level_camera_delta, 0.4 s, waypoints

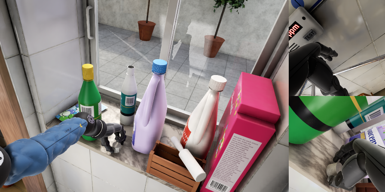R -49 607 520, 32 94 -11, 47 -5 88, 34, tips 17 21 123, 26 72 124, 6 71 124, -13 40 67. L -752 153 879, 0 100 0, -40 0 -92, 96, tips 17 13 122, 29 -106 123, 6 -107 125, -18 -107 121. Camera 630, 6 56 82, 99 -11 0

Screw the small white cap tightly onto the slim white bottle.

R500500500500501501494t500500500i500493500m500499500r500500500 L500500500500500500500
